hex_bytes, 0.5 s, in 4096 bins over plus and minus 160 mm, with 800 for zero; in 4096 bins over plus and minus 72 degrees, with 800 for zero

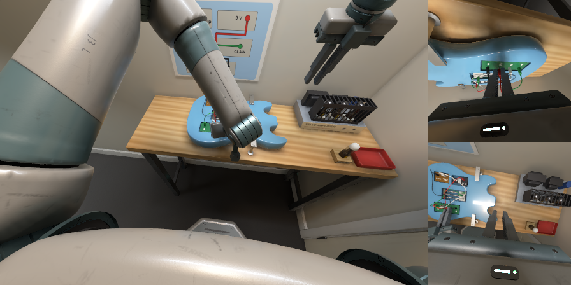R 306 251 421, 2 98 20, 99 0 -12, 17. L 29 453 411, -17 70 70, -97 0 -23, 8. Base. Camera 534, 0 81 58, 100 0 0

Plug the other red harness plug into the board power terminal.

800800800800800800DD38A97FF8A0800800800FFF800800800
